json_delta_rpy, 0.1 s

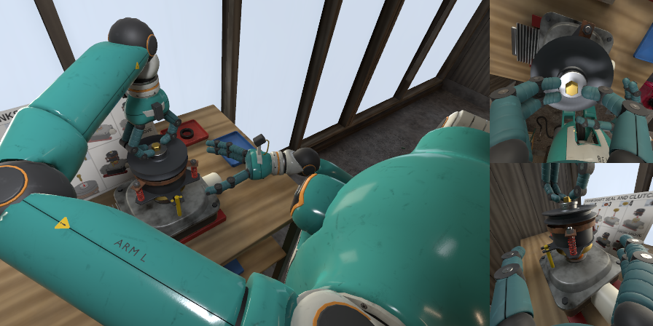R 421 16 216, 68 74 -5, 73 -68 -8, 126, tips 0 -81 143, 12 79 144, -12 79 144. L 501 104 277, -1 0 -100, 2 -100 0, 26, tips 0 22 129, 12 -21 131, -12 -21 131. Base. Camera 72 326 708, 44 -55 -71, -74 -67 7

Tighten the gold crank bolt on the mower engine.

{"left": {"rotation": {"roll": 0.2, "pitch": -0.2, "yaw": 11.2}}}
